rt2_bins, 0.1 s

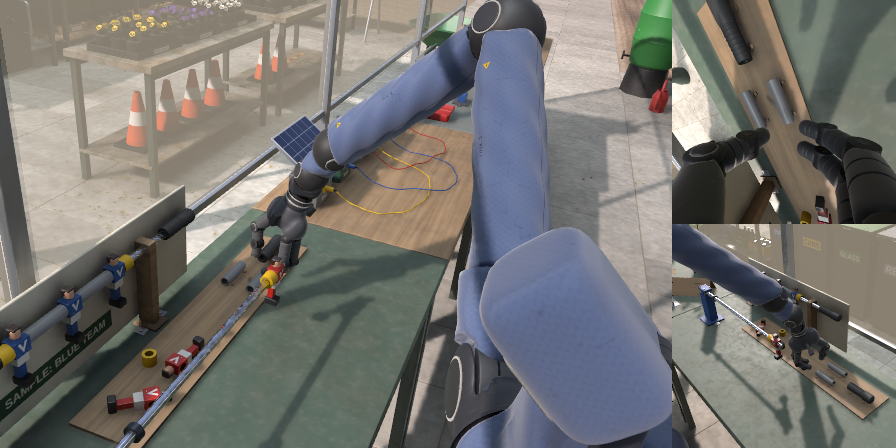R 474 -876 930, 37 -9 -93, -68 65 -33, 36, tips 0 -30 177, 15 28 178, -15 29 178. Base. Camera 309 392 1739, 0 -88 -48, -99 -6 10

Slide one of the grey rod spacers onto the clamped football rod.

0 137 122 126 127 139 139 194 128 128 128 128 128 128 128 128 128 128 128 128
